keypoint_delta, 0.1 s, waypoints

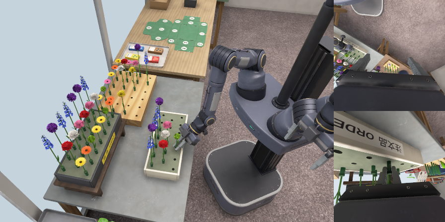R 59 1082 703, -65 68 -35, 47 0 -89, 13. L 437 679 430, -17 98 -7, 37 0 -93, 110. Base. Camera 1914, 1 75 66, 100 -1 0

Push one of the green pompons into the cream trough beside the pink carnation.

R500508500501500496497500504 L499500500502500501502499501 B500500500
